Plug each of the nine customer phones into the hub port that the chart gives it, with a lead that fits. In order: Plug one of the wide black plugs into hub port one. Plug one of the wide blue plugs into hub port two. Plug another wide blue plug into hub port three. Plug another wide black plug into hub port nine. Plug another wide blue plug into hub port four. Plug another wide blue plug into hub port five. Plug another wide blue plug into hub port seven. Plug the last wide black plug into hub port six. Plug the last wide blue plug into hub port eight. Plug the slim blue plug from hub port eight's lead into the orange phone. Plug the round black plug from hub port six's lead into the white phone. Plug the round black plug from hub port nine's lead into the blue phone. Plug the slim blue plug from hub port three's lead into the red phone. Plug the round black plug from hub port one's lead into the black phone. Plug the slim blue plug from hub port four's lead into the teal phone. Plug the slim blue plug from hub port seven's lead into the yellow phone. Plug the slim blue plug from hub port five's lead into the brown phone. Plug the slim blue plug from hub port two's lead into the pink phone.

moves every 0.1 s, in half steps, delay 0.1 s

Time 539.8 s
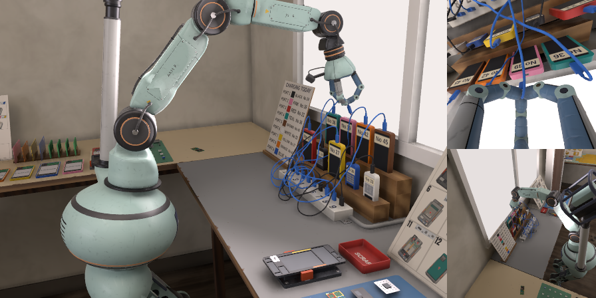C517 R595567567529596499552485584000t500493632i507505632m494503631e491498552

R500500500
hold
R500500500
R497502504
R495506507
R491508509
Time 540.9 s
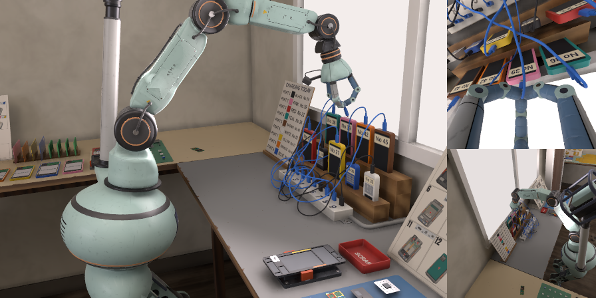C517 R593569569529596499553485583000t500493632i507505632m494503631e490497552

R500506500
R500504500
R504504500501500497500t500508495i489493491m509495493
R510502501502500495500
R512500501502500492500t500509494i487492489m511494491
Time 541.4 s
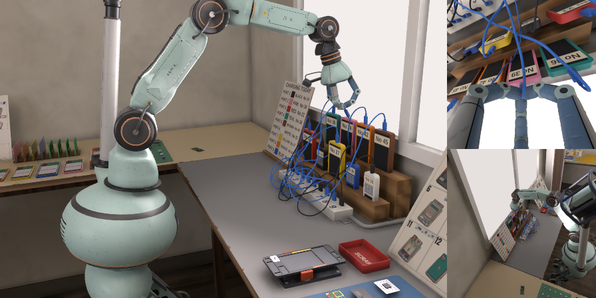C517 R593570569530595499553484583000t500493632i507504632m494503631e490497552

R512502501502500492500t500511492i485491487m513493489
R512504501502500492500t500512491i483489485m515492487
R512506501501500493500t500514489i481488482m517491484
R510510501t500515488i480487480m518490482
R507516501502500499500
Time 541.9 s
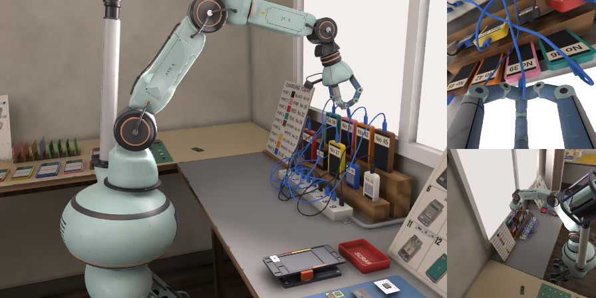C517 R596570570537593501552479583000t500493632i507505632m494503631e489496552

R504516500
hold
hold
R504514500
R507514501
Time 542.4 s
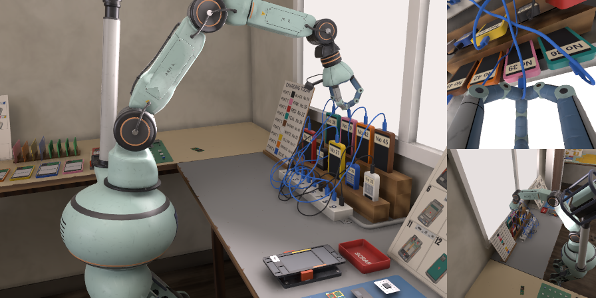C517 R596570570538593502551478583000t500493631i506505632m494503631e489496552

R507516501
R504522500
R504524500
R504522500
R504522500
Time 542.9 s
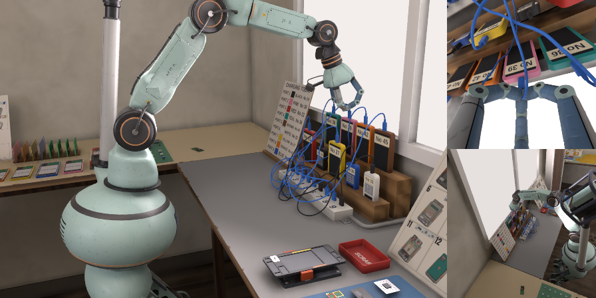C517 R597571570538593502551478583000t500493631i506505632m494503630e490497552

hold
hold
R500510500
R496500497m518489484
R496500497t500509493i486491487m512493489
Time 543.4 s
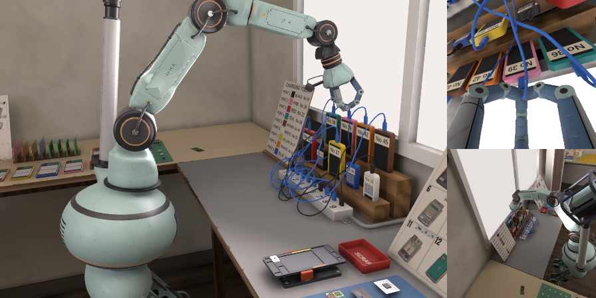C517 R596571570537593502551478583000t500493631i506505632m494503631e490497552

R496500497t500499498i498497496m501499497
Rt500491501i507503500m492504501
Rt500490501i508504500m491506502
Rt500491502i508504501m491506503
Rt500497501i504502501m496503502
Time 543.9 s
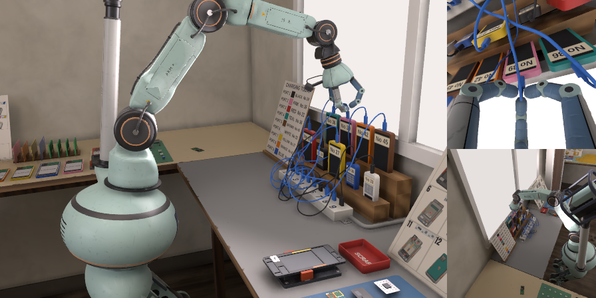C517 R596571569537593501552478583013t500484632i512507632m488507632e489496552

R500498500
R498484501t500501500i500500501m501500500
R495468498
R481452494498498501500
R465442489499496503500
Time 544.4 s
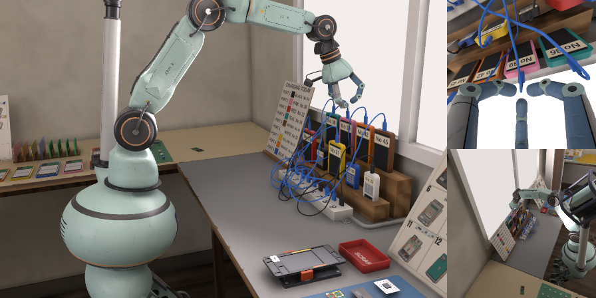C517 R595566569537593501551478583018t500483633i515509633m486509633e488495552

R442450486501494506500
R422462485500490509500
R407474491499488510500
R400482499497488511500
R397484508498488513500
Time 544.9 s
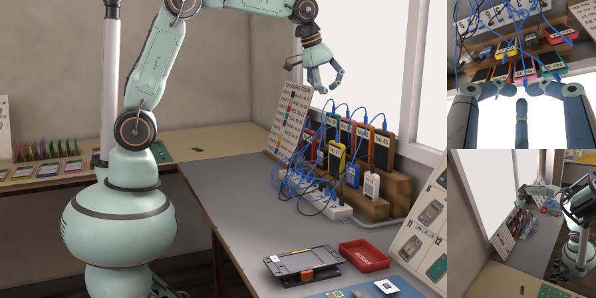C517 R575555566532595503545482587017t500483633i515509633m486509633e473486549

R397486512498488513500
R399492516498488513500
R400496517498488513500
R400504522498486513500
R401512526498486513500
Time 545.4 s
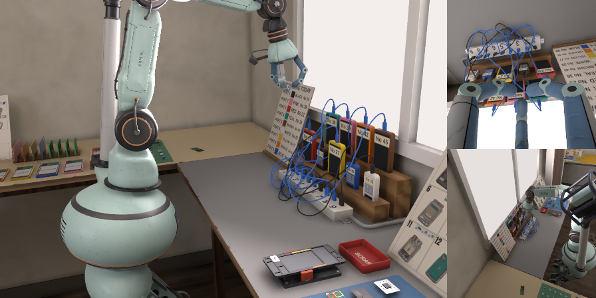C517 R547553570522597504536488592017t500483633i515509633m486509633e452480545

R402518530498488513500
R403520532498488513500
R407520530498488513500
R415518528497488511500
R437514523498490508500
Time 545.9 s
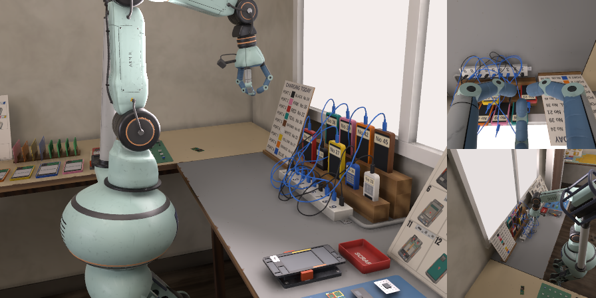C517 R520558577512599503526494596017t500483633i515509633m486509633e437478540

R460508515499494507500
R481504508
R495502503
hold
hold
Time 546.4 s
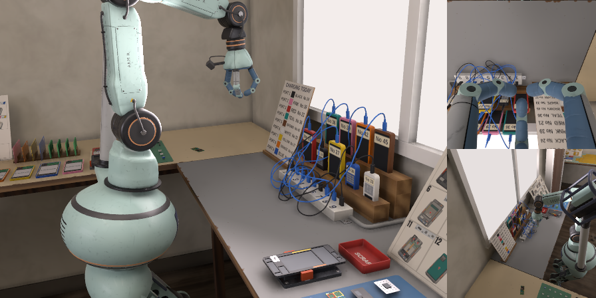C517 R513559580508600503523495597017t500483633i515509633m486509633e434478537

hold
hold
hold
hold
hold
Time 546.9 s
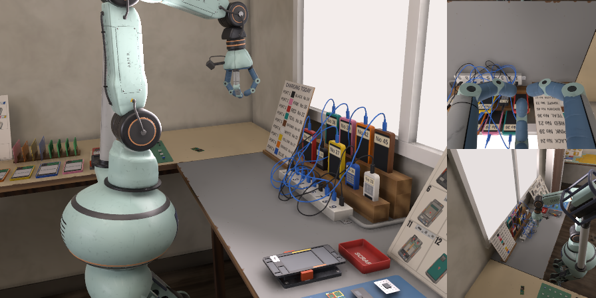C517 R513559580508600503523495597017t500483633i515509633m486509633e434478537

done
